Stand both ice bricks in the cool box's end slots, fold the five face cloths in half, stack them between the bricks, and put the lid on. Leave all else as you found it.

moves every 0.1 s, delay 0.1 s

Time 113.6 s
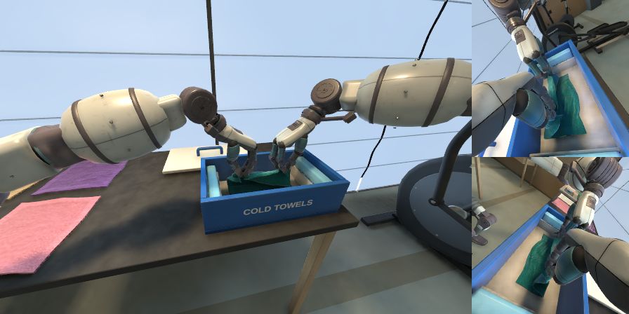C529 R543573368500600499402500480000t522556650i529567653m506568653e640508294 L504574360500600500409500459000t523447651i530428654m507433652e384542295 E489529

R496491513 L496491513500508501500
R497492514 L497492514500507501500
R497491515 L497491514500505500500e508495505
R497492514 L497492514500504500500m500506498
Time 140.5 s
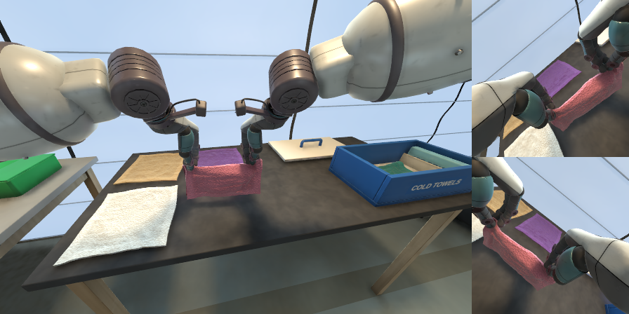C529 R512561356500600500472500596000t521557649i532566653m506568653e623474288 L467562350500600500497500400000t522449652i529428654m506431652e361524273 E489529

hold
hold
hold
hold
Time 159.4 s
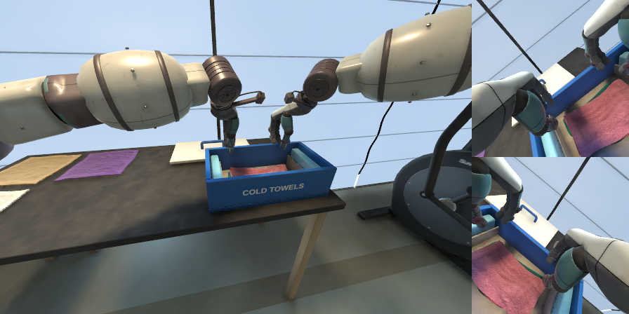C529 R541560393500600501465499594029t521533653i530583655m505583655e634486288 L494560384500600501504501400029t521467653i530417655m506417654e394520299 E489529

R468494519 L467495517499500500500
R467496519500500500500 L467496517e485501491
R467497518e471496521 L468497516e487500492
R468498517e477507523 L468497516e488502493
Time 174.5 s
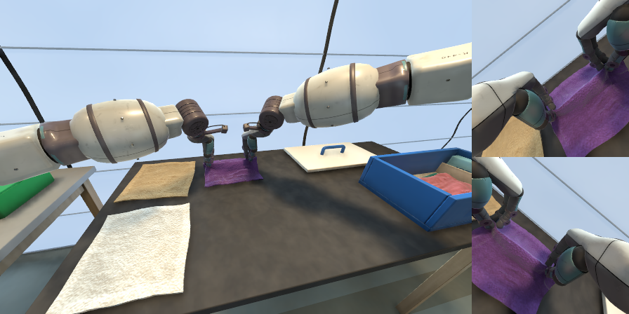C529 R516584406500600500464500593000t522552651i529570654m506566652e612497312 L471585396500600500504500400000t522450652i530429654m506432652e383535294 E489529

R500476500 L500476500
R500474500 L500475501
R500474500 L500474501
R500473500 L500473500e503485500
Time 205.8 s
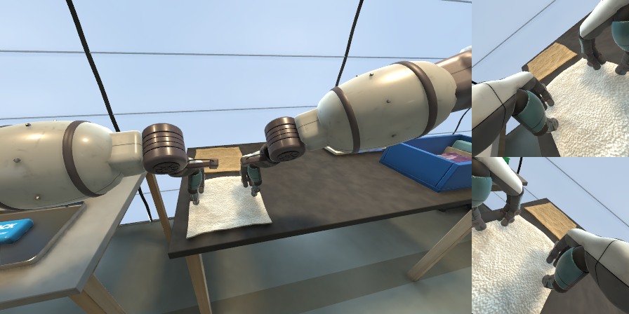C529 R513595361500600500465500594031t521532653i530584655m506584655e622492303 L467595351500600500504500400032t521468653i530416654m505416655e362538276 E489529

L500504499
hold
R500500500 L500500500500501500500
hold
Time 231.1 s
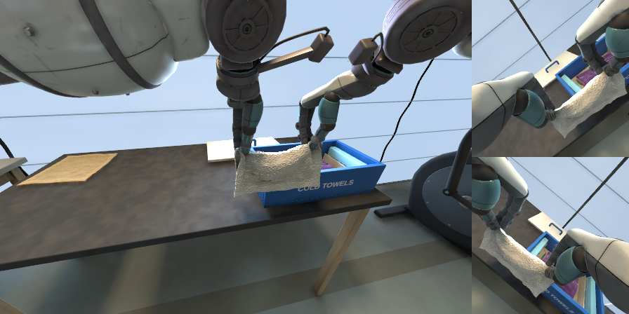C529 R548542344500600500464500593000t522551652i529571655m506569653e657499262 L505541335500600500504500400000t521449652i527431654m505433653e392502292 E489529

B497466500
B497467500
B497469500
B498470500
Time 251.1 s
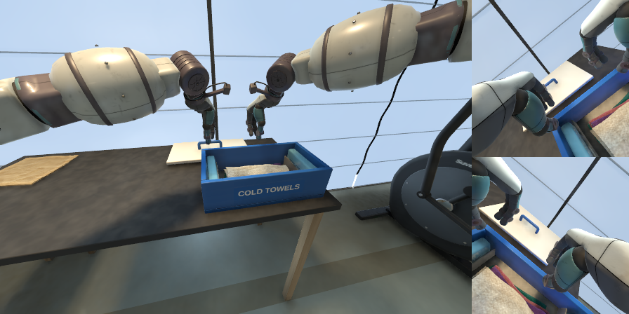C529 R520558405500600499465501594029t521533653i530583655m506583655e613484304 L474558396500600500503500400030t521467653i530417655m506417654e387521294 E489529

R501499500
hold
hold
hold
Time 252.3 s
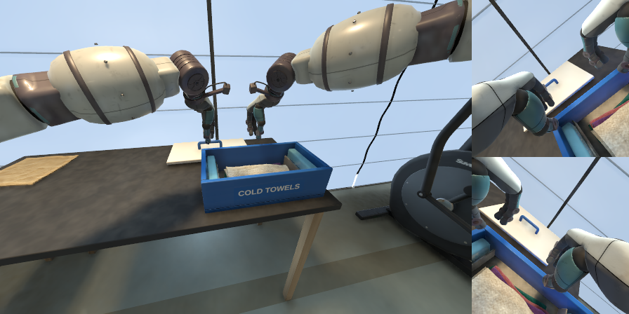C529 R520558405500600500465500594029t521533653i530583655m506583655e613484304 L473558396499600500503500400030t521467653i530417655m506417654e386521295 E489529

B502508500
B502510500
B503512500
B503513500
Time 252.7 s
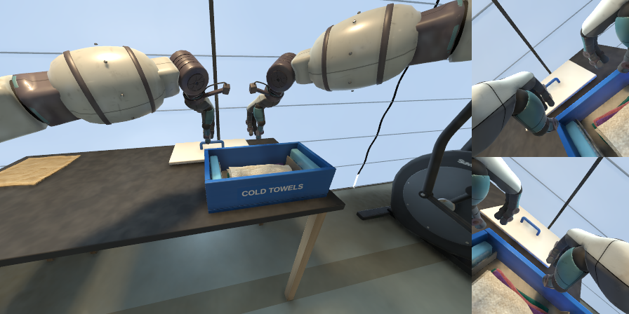C529 R520558405500600500465500594029t521533653i530583655m506583655e613484304 L473558396499600500503500400030t521467653i530417655m506417654e386521295 E489529

B503515500
B503516500
B503518500
B504519501
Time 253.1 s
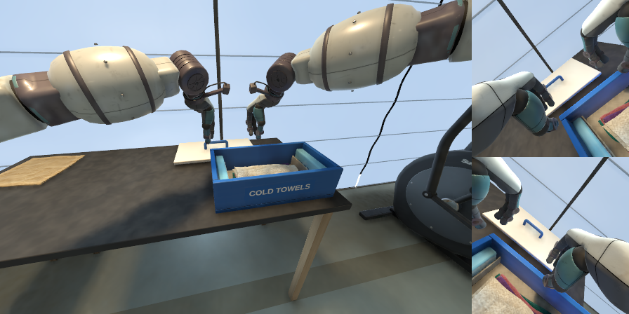C529 R520558405500600500465500594029t521533653i530583655m506583655e612484303 L473558396500600500503500400030t521467653i530417655m506417654e385521294 E489529

B505521501
B505522500
B505524500
B505525500
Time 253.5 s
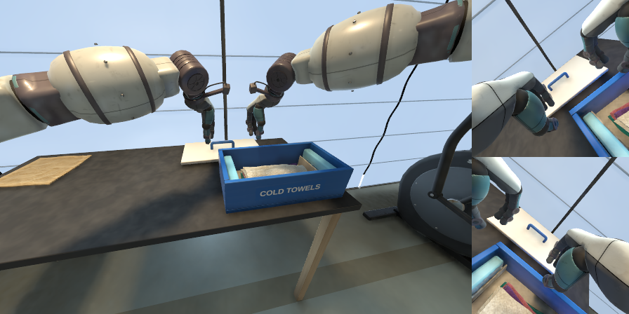C529 R520558405500600500465500594029t521533653i530583655m506583655e613484303 L473558396500600500503500400030t521467653i530417655m506417654e387521294 E489529

B505526500
B506528500
B506529500
B507530500
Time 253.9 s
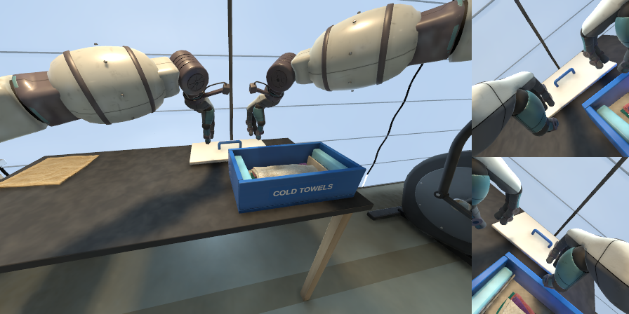C529 R520558405500600500465500594029t521533653i530583655m506583655e611484304 L473558396499600500503500400030t521467653i530417655m506417654e385521295 E489529

B507531501
R500500500 B507533501
B507534500
B507535500
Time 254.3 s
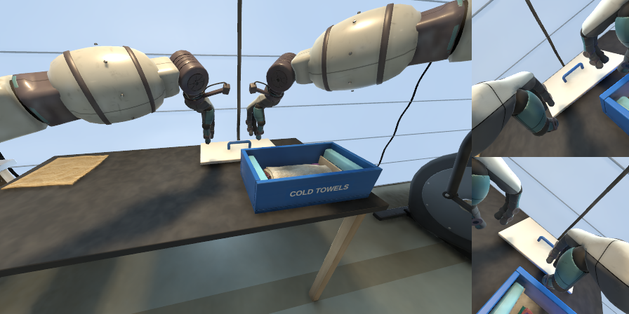C529 R520558405500600500465500594029t521533653i530583655m506583655e613484303 L473558396499600500503500400030t521467653i530417655m506417654e386521294 E489529

B507536500
B508537501
B508538500
B508539500
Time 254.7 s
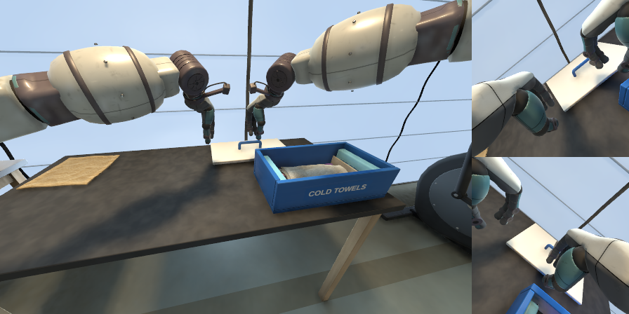C529 R520558405500600500465500594029t521533653i530583655m506583655e611484304 L473558396499600500503500400030t521467653i530417655m506417654e384521295 E489529

B508539500
B508540501
B509541501
B509542500
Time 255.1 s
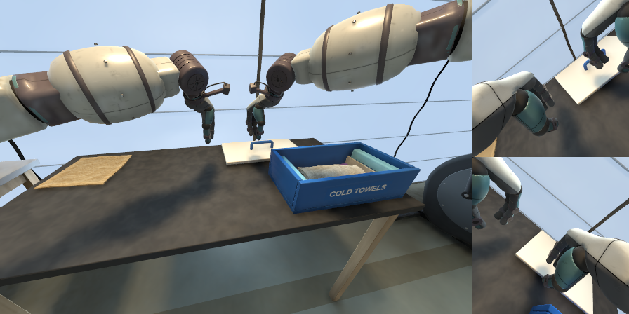C529 R520558405500600500465500594029t521533653i530583655m506583655e613484304 L473558396500600500503500400030t521467653i530417655m506417654e386521295 E489529

B509542500
B509542500
B509543501
B509543501
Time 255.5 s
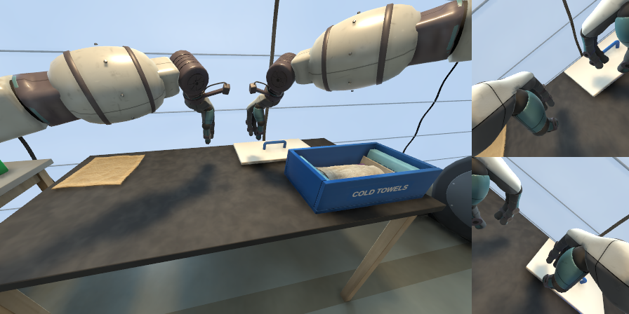C529 R520558405500600500465500594029t521533653i530583655m506583655e611484304 L473558396500600500503500400030t521467653i530417655m506417654e384521294 E489529

B509543500
B509544500
B509544500
B509544501
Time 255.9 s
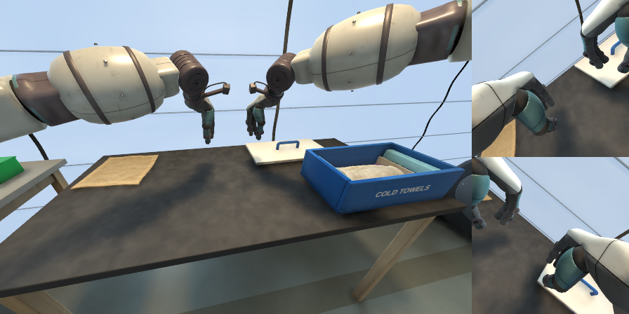C529 R520558405500600500465500594029t521533653i530583655m506583655e611484303 L473558396500600500503500400030t521467653i530417655m506417654e384521294 E489529

B509544501
B509544500
B510544500
B510544500
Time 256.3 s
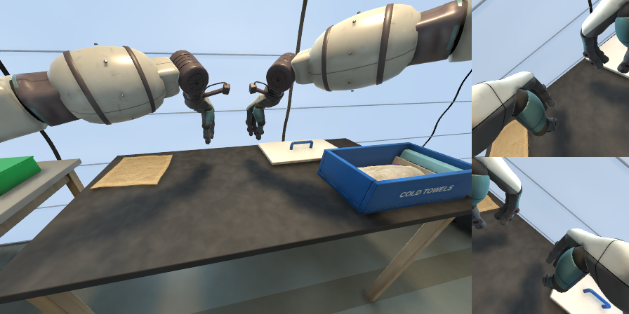C529 R520558405500600500465500594029t521533653i530583655m506583655e611484304 L473558396500600500503500400030t521467653i530417655m506417654e384521295 E489529

B509544501
B509543500
B509543500
B509543500
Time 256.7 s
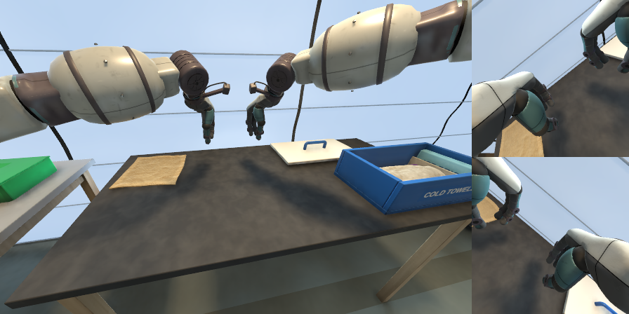C529 R520558405500600500465500594029t521533653i530583655m506583655e613484303 L473558396500600500503500400030t521467653i530417655m506417654e387521294 E489529

B509542501
B509541501
B508541501
B508541500
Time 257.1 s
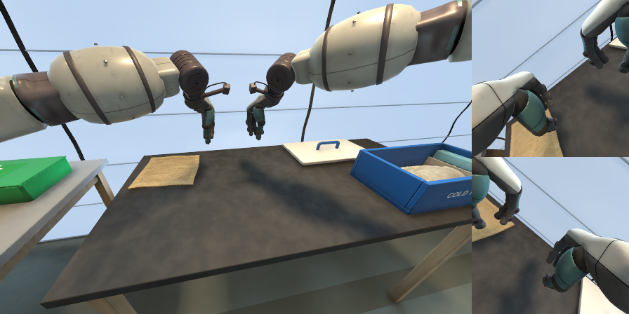C529 R520558405500600500465500594029t521533653i530583655m506583655e611484303 L473558396500600500503500400030t521467653i530417655m506417654e384521294 E489529

B508540500
B508539500
B508538500
B508537500
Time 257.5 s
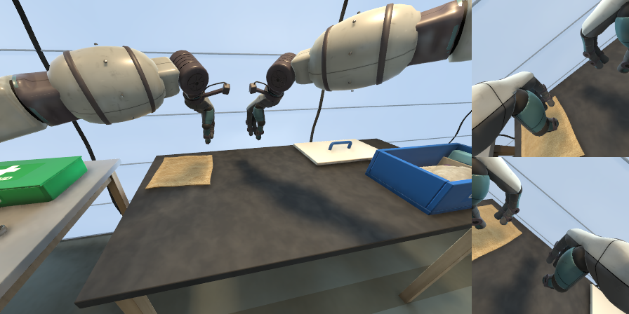C529 R520558405500600500465500594029t521533653i530583655m506583655e611484304 L473558396500600500503500400030t521467653i530417655m506417654e385521295 E489529

B508536501
B507535501
B507534500
B507533500
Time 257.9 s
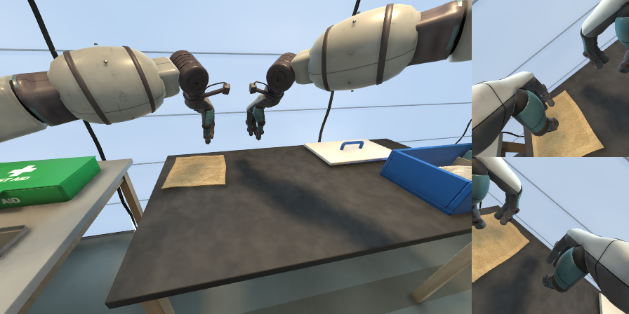C529 R520558405500600500465500594029t521533653i530583655m506583655e612484303 L473558396500600500503500400030t521467653i530417655m506417654e385521294 E489529

B507532500
B507531500
B506530500
B506528501
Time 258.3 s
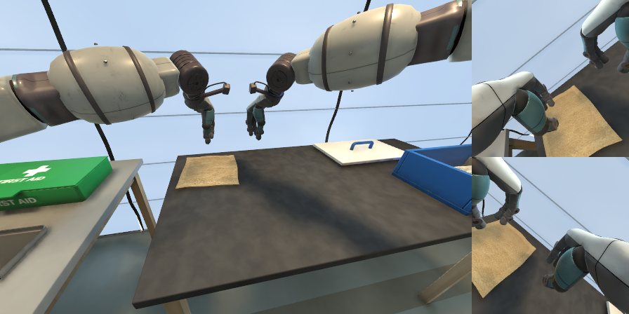C529 R520558405500600500465500594029t521533653i530583655m506583655e613484304 L473558396500600500503500400030t521467653i530417655m506417654e387521294 E489529

B506527501
B505525500
B505524500
B505523500
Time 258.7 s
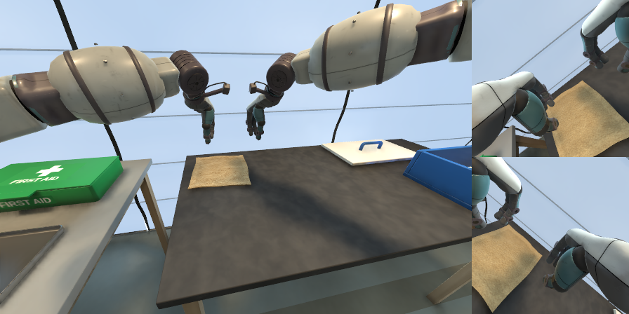C529 R520558405500600500465500594029t521533653i530583655m506583655e612484303 L473558396500600500503500400030t521467653i530417655m506417654e385521294 E489529

B505522500
B504520500
B504518500
B503517500
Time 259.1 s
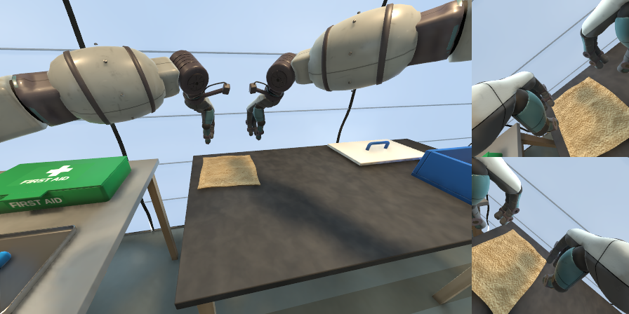C529 R520558405500600500465500594029t521533653i530583655m506583655e613484303 L473558396500600500503500400030t521467653i530417655m506417654e387521294 E489529

B503515500
B503513501
B503512501
B502511500
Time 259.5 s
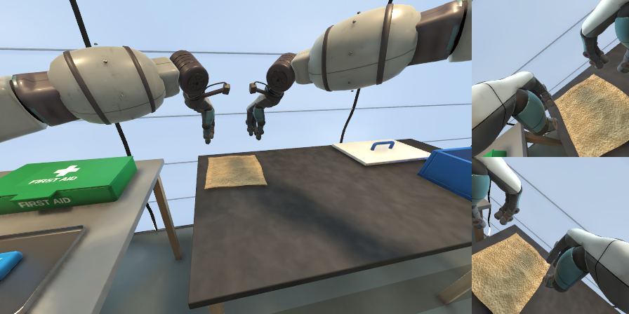C529 R520558405500600500465500594029t521533653i530583655m506583655e613484304 L473558396500600500503500400030t521467653i530417655m506417654e386521295 E489529

B502509499
B501507500
B501505500
B501503500
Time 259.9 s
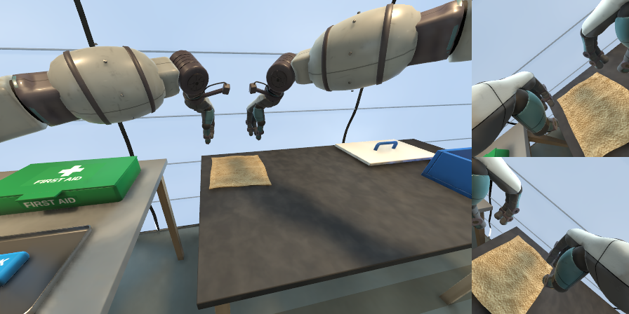C529 R520558405500600500465500594029t521533653i530583655m506583655e613484304 L473558396500600500503500400030t521467653i530417655m506417654e387521295 E489529

B501502500
hold
hold
hold
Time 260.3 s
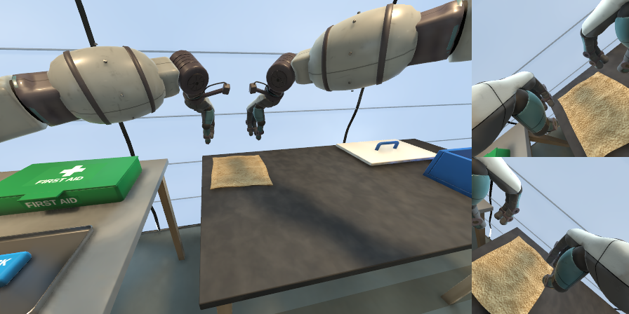C529 R520558405500600500465500594029t521533653i530583655m506583655e613484303 L473558396500600500503500400030t521467653i530417655m506417654e387521294 E489529

R502506501 L503505502
R504513502500501500500t501499500i500501500m500501500 L505513504500501500500t500501500i500499500m500499500
R507523503500502500500 L508522507500502500500
R508528503500503500500t500499500 L509527509500503500500i500499500m500499500
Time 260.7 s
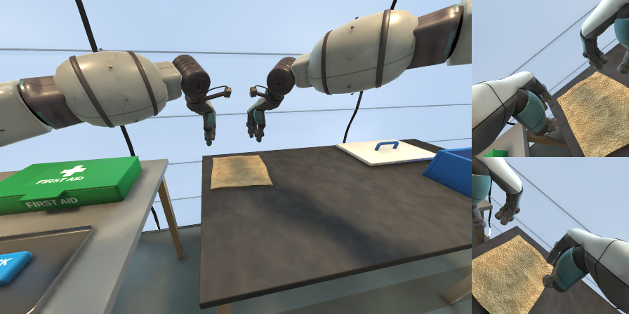C529 R521561406500600500466500594030t521533653i530584655m506583655e613484304 L474561397500600500503500400031t521468653i530417655m506417654e387522295 E489529

R508531503500503500500t500499500m500501500e508520507 L510530509500503500500m500499500e506514506
R506531503500503500500t500499500e509524509 L509531508500503500500t500501500i500499500m500499500e505514506
R506532503500503500500t500498500i500501500 L507531507500502500500e503516504
R505531502t500499500 L506532505500503499500t500502500i500499500m500499500e503515504
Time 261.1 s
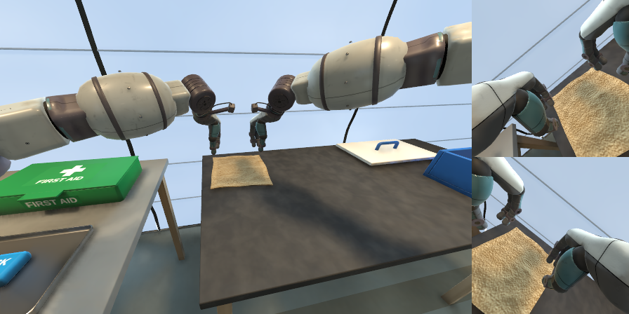C529 R524575407500600500471500596032t521532653i530584655m505585655e616492307 L478574401499600500498500400033t521469653i530415655m506415654e390529298 E489529

R503531500500502500500t500499500i500501500m500501500 L504533503500503499500t500501500
R502531500500503500500i500501500 L503531503501503500500
R501532500t500499500 L502533501
R501532501 L501532500
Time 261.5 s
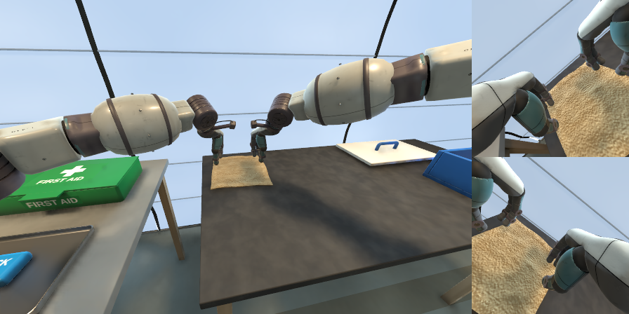C529 R525588407500600500474500597034t521531653i530586655m505585655e615496310 L480588402500600500494500400035t521469653i530415655m506415655e390537299 E489529

R500526500 L500527500
R500519500 L500519500e499508500
R500508500 L500510500e500502500
hold
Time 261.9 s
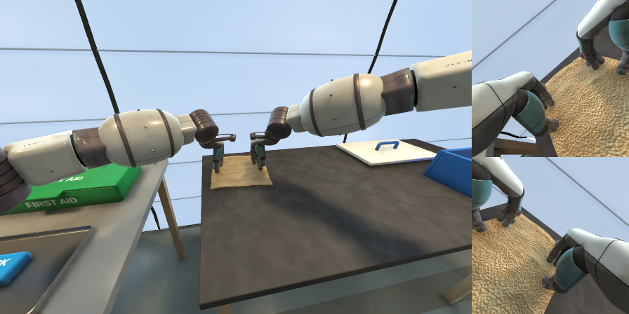C529 R525596407500600500474500597035t521530653i530586655m505585655e614499312 L480596402500600500495500400035t521469653i530415655m506415655e390541299 E489529

hold
hold
R499501500
R499502500 L500501500
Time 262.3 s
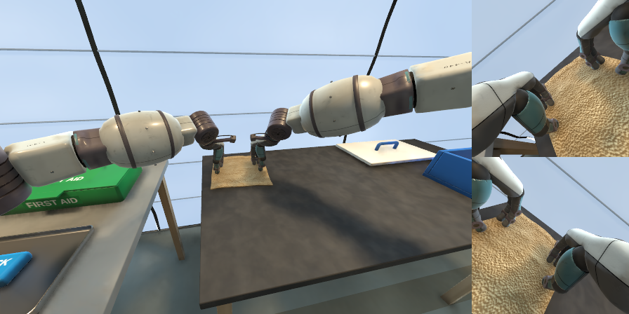C529 R525597407500600500474500597035t521530653i530586655m505585655e614499312 L480597402500600500495500400035t521469653i530415655m506415655e390541299 E489529

R500502500 L500502500
R501503500 L500504500
R500503500 L500504500
R500504500 L500505500
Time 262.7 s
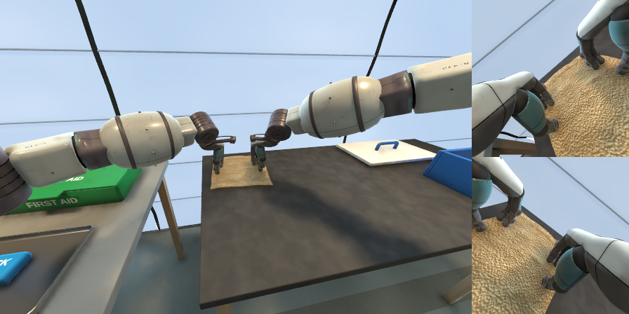C529 R525598407500600500474500597035t521530653i530586655m505586655e614500312 L480598402500600500494500400034t521469653i530415655m506415654e390541300 E489529

R500504500
Li500499500
R500503500500500500500
R500504500m501500500
Lt501501500m500499500
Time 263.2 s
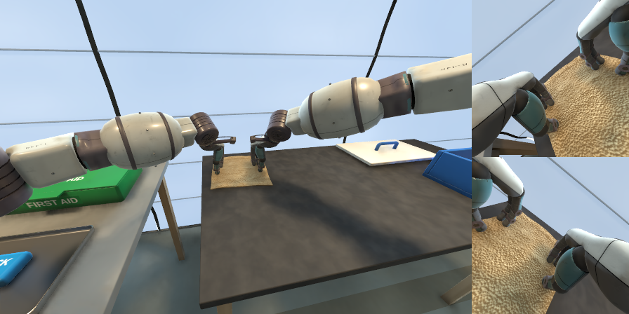C528 R525598408500600500474500597035t521530653i530586655m505586655e614500313 L480598402500600501494501400034t521469653i530415655m506415654e390542300 E489529

L500505500
hold
Lt501501501
Lm500500501
hold
Rt501499500
Rt501502500i500498500m500498500 Lt501499500i500502500m500501500
Rt501504499i500497499m500499499 Lt501496500
Rt501510498i500494499m500497499 Lt501492498i500505499m500503499
Rt501515497i500491498m500495499 L500504500t501487497i500508498m500504499
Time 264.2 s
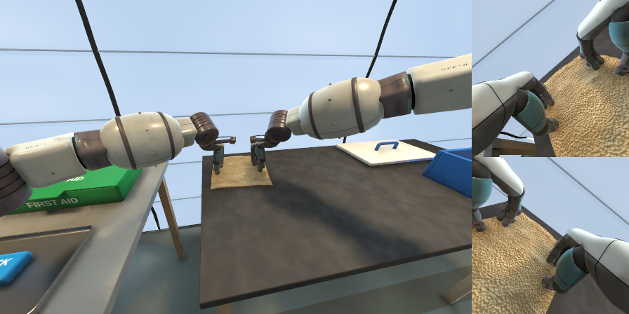C528 R525598408500600500474500597031t522533653i530584654m506585654e614500313 L480598402500600501494501400033t521468653i530416655m506414654e390542300 E489529

Rt501516496i500489498m500494499 Lt501486497i500508498m500505499
R500504500t502521494i500485496m500491498 L500504500t502484495i500510497m500507498
Rt501514496i500489497 Lt501486496i500509498m500507498
Rt500505499i500494498m500495499 L499504500t501492498i500506499
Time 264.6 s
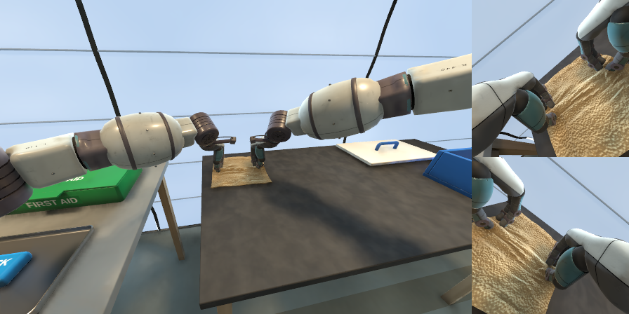C529 R525598408500600501474499597003t523552648i530573652m506579653e614500313 L480598402500600501494501400010t523452649i530425652m506419653e390542300 E489529

Rt499497502i500498500 L499504500t500500501i500501500m500503500
Rt499494503i500500501m500499501 Lt499504502i500500501
R501504499t499492503i500501501m500500501 Lt499506502i500498501m500501501
Rt499493502 L500505499499500500500t499506502i500497501
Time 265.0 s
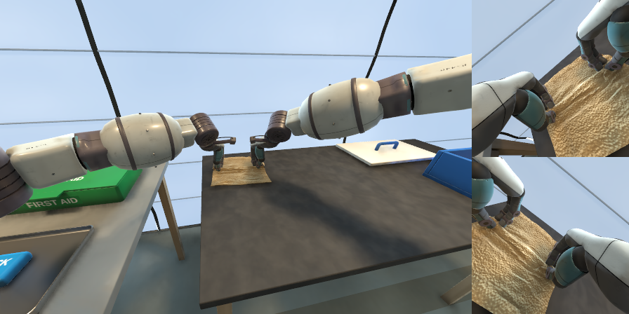C528 R525598408500600501474499597005t523550650i530573653m506577653e614500313 L480598402500600501494501400007t523451650i530427653m506421653e390542300 E489529

Rt499495502m500499501 Lt499505502
Rt499495502i500502501m500500501 Lt499505502
Rt499493502i500503501 L499505500t499507502i500496502m500498501
Rt499493502 Lt500503501m500499500
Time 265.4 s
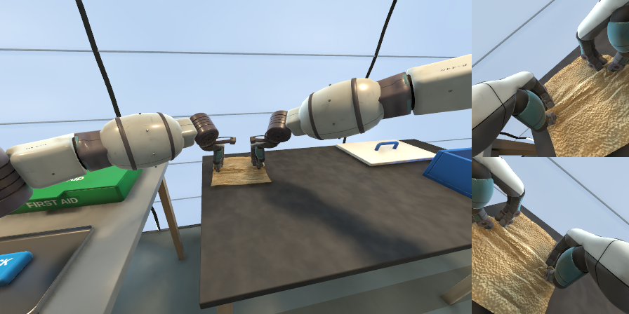C528 R525598408500600501474499597010t522545652i530574653m506577654e614500313 L480598402500600501494501400012t522455652i530425653m506420654e390542300 E489529

Rt499492502i500504502 Lt500497499i499500500m500501500
Lt501491498i500504499m500504500
Rt500497501i500502501m500499501 Lt501488497i500506498m500505499
R501504500t500501500i500499500m500500501 Lt502482493i500511496m500508497
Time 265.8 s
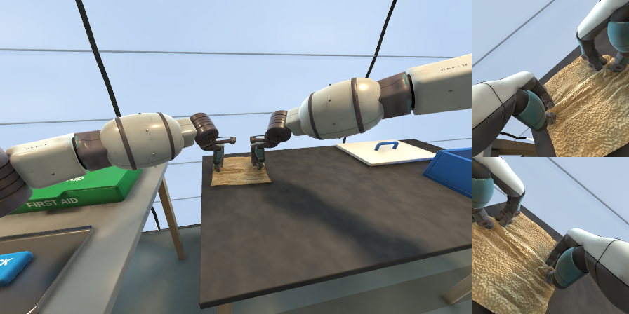C528 R525598408500600501474499597014t521542653i530575654m506577654e614500313 L480598402500600501494501400006t522450651i530427653m506421654e390542300 E489529

Rt501506499i500496499m500498500 Lt502485494i500511496
Rt501511497i500493498m500497499 Lt501488496i500509497m500505499
Rt501513496i499492497m500496498 L500505500t502486494i499511496m501504499
Rt501515495i499490497m500494498 Lt502481492i499515495m501505499
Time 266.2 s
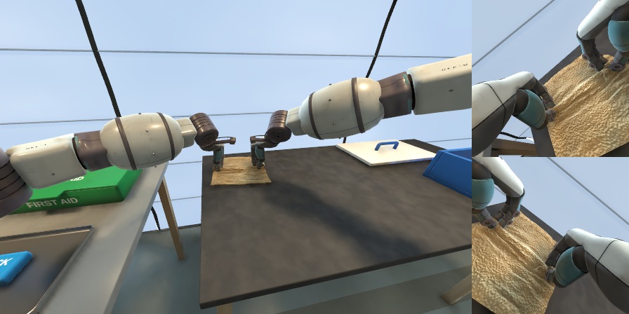C528 R525598408500600501474499597005t522548652i530572654m506577654e614500313 L480598402500600501494501400001t523448650i530427653m506426652e390542300 E489529

Rt502514495i499489496m500493498 Lt502480491i499516494m500506498
Rt503521491i500484494m500491497 Lt503479491i499517494
Rt503523490i500482493m500492497 Lt503478490m500506498
Rm501493497 L499506500
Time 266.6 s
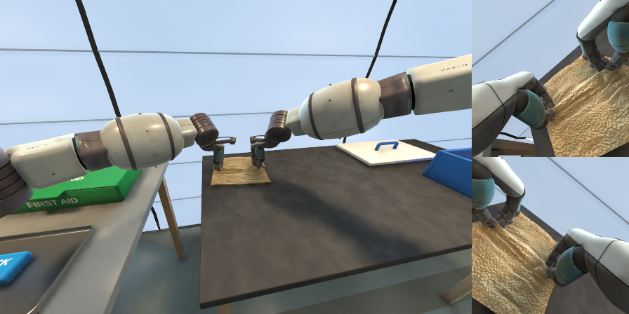C528 R525598407500600501474499597000t522553650i530571654m506571653e614500313 L480598402500600501494501400000t522448650i529427653m506428652e390542300 E489529

R500504501t503522490i499481492m501493497 Lt503477490i500518493
Rt503522490m501492497
Rt503523490 Lm501506498
L499506500i500519493
Ri498481492
L499505500t503477490
R500502500t503523489m500492496 L499504500
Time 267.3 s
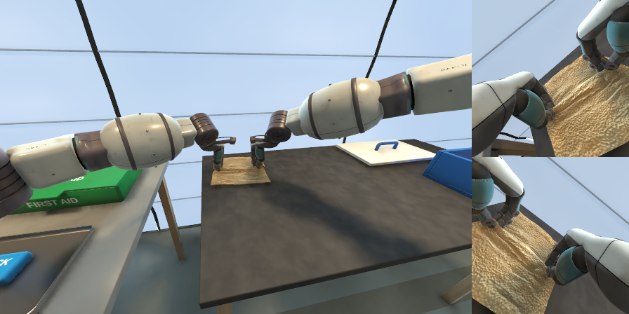C528 R525598408500600500474500597000t522554651i530570654m506571653e614500313 L480598402500600501494501400000t522447651i529427654m506428652e390542300 E489529

R501500501 L499501500m500507498
R501497501i500480492 L500498500t503476489
R500494501 L500495500i500520492
R500491500 L500491500
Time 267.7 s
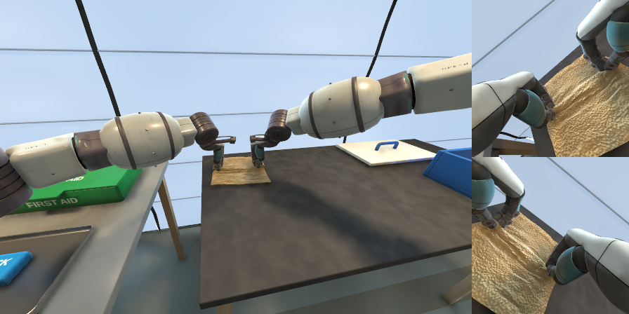C529 R525597407500600500474500597000t521556650i529567653m506570653e614499312 L480597402500600500494500400000t522447651i529427654m506429653e390542300 E489529

R499489500 L500489500t503475489
R499488500 L501487500
R499487500 L501487500m500507497
R500486500 L501486501
